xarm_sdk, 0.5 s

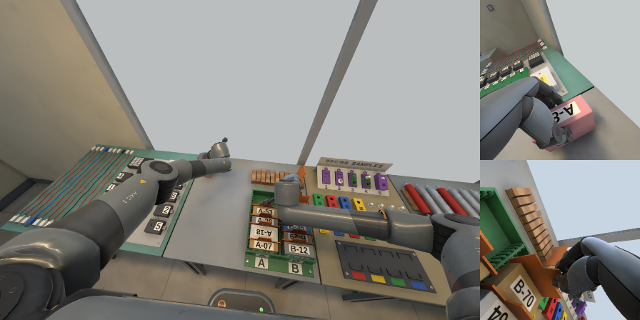R 520 -199 147, 4 -54 -84, 100 4 1, 0, tips 17 42 123, 24 55 124, 6 54 124, -14 43 56. L 724 236 66, 28 -3 -96, -10 -99 0, 37, tips 16 -19 124, 26 -73 125, 6 -73 124, -14 -42 57. Base. Camera 131 7 743, 68 6 -73, 9 -100 0
right.set_servo_cartesian([520.1, -199.0, 147.1, 179.1, 32.8, 92.0])
right.set_gripper_position(0)
right.move_thumb(16.9, 41.6, 122.8)
right.move_index(24.2, 55.0, 124.4)
right.move_middle(5.6, 54.0, 123.8)
right.move_ring(-13.6, 43.0, 56.2)
left.set_servo_cartesian([724.0, 236.2, 66.2, 180.0, -16.3, -5.8])
left.set_gripper_position(325)
left.move_thumb(16.5, -19.3, 123.5)
left.move_index(25.9, -72.6, 124.9)
left.move_middle(5.6, -72.5, 124.4)
left.move_ring(-13.5, -42.4, 56.8)
base.move(0.0, 0.0, 0.0)

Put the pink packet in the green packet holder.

right.set_servo_cartesian([519.3, -201.5, 137.7, 179.0, 32.8, 91.9])
right.move_thumb(23.3, 75.4, 103.8)
right.move_index(22.2, 35.1, 114.5)
right.move_middle(5.6, 38.6, 115.2)
right.move_ring(-13.5, 43.1, 56.1)
left.set_servo_cartesian([723.7, 236.0, 66.9, 180.0, -16.3, -5.8])
left.set_gripper_position(193)
left.move_thumb(17.7, -31.7, 121.3)
left.move_index(25.0, -66.4, 123.4)
left.move_middle(5.6, -66.3, 123.0)
left.move_ring(-13.4, -42.4, 56.7)
